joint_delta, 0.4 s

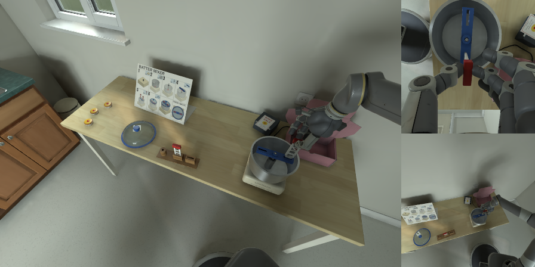R joints 23 43 67 94 -54 76 2, 572 269 336, -3 19 -98, 90 44 6, 10, tips 0 -18 177, 30 33 178, 0 15 175, -30 32 178. Torso joints 885. Base. Head 48 51. Camera -9 214 909, 42 47 -78, 74 -67 0

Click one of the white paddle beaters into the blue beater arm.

R489523475523493449528490t500517493i500500500m500479490r500500500
